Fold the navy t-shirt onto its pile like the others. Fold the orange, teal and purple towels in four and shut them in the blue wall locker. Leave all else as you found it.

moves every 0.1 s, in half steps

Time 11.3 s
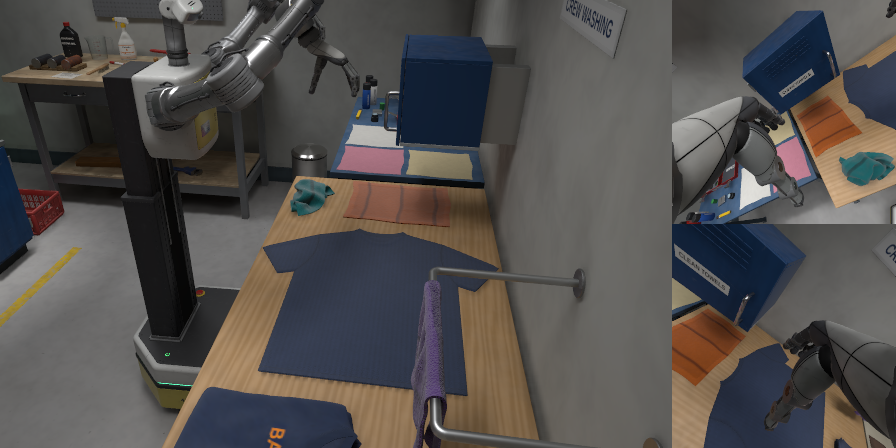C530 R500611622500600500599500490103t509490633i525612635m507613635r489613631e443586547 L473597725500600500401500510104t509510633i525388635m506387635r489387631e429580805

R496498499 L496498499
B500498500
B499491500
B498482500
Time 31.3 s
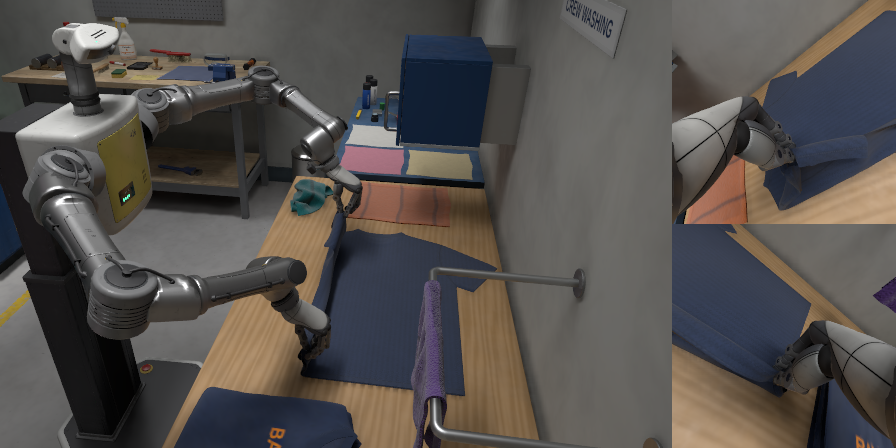C530 R488724478488599502598512485000t517542635i527555636m507556635r489551632e413640419 L512699598491600501401491515000t517460635i525447636m508447636r489449632e443622671

R519504499503500521500t505536482 L558530492502500515500t505462482
R517504498503500519500t505536482 L555532493502500515500t505462482
R515504498503500519500t505536482 L553534493502500515500t505462482
R516506496503500521500t505536482 L551536492501500513500t505462482
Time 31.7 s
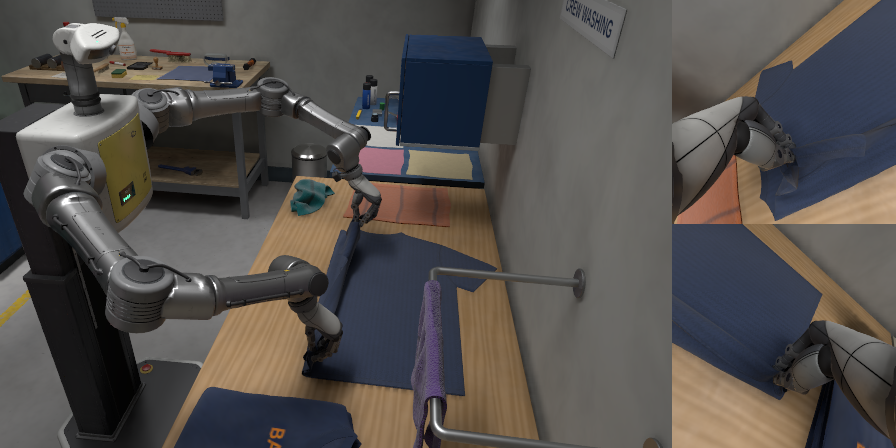C530 R492725477473596504595527486000t517542635i527555636m507556635r489551632e418641424 L524707597478598503404478515000t517460635i525447636m508447636r489449632e451629659

R515508498503500519500t505536482 L549538492501500511500t505462482
R515510498503500519500t505536483 L547540493503500511500t505462482
R515510498501500519500t505536483 L545542493503500511500t505462482
R513510497502500517500t505536482 L545544493501498511500t505462482
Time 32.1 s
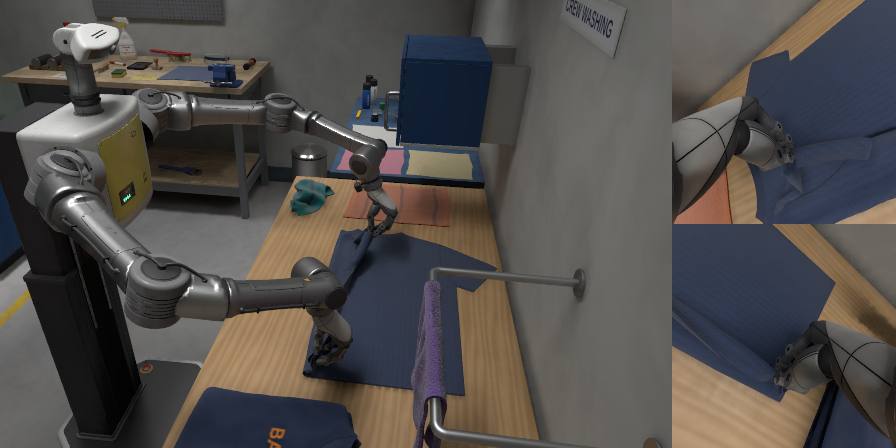C530 R495727477459591506590542487000t517542635i527555636m507556635r489551632e424643430 L534715595469595505406468514000t517460635i525447635m508447636r489449632e457637645

R513512497502500517500t505536482 L543548494502498509500t505462482
R511510499502500515500t505536482 L528538497502500507500t505462482
R504504501t505536482 L511518499t505462482
R498498501500500502500t505536482 Lt505462482
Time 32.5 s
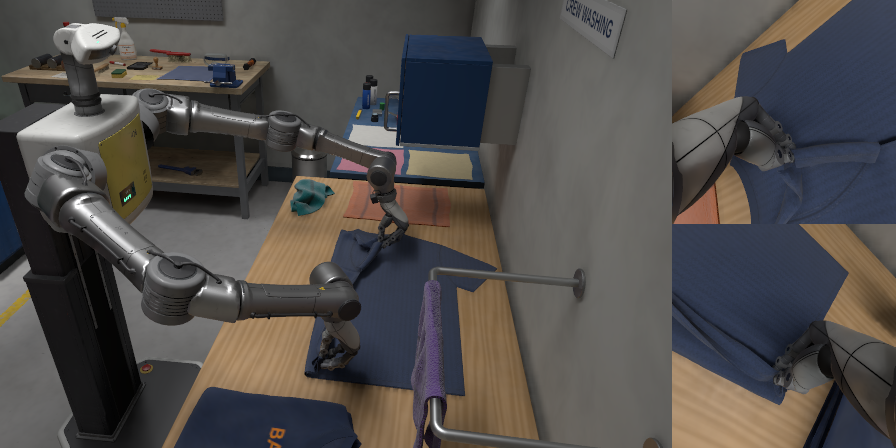C530 R497729476449586508585551487000t517542635i527555636m507556635r489551632e428646435 L541723594462592505409462514000t517460635i525447635m508447636r489449632e460644629

Rt505536482 Lt505462482
Rt505536482 Lt505462482
Rt505536482 L496498499500498498500t505462482
Rt505536482 Lt505462482
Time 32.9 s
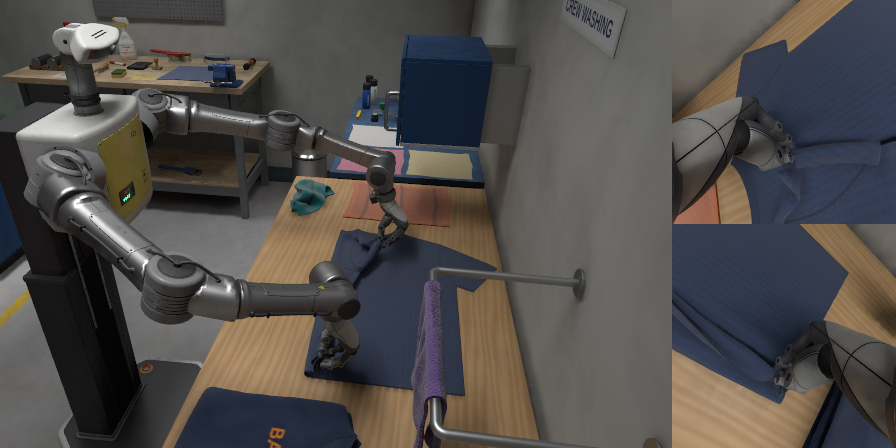C530 R497729476449586507585551487000t517542635i527555636m507556635r489551632e428646435 L541723594463593505408463513000t517460635i525447635m508447636r489449632e460644630

R500500500t505536482 L498498501t505462482
Rt505536482 Lt505462482
Rt505536482 Lt505462482
Rt505536482 Lt505462482
Rt505536482 Lt505462482
Rt505536482 Lt505462482
Rt505536482 Lt505462482
Rt505536482 Lt505462482
Rt505536482 Lt505462482
Rt505536482 Lt505462482
